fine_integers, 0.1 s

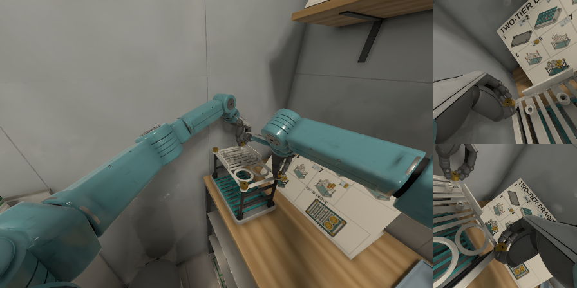R 620 87 185, 0 1 -100, 97 -24 0, 17, tips 15 30 124, 24 61 125, 6 63 125. L 747 280 186, 1 -1 -100, -96 29 -1, 17, tips 16 -31 125, 24 -63 125, 7 -63 125. Base. Head 34 29. Camera 186 51 509, 73 48 -49, 55 -83 0
62039,8681,18493,-24653,-19340,-93,1715,1453,2975,12392,2421,6127,12517,626,6252,12530,74678,28043,18559,-18654,25268,-123,1694,1627,-3085,12462,2382,-6269,12549,659,-6290,12519,0,0,0,5882,5112

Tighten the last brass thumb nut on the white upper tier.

62038,8681,18693,-24397,-19661,-91,1865,1459,2914,12387,2406,6196,12522,616,6322,12522,74719,27974,18634,-18871,25100,15,1840,1633,-3030,12446,2362,-6349,12534,655,-6368,12487,8,12,-4,5879,5114
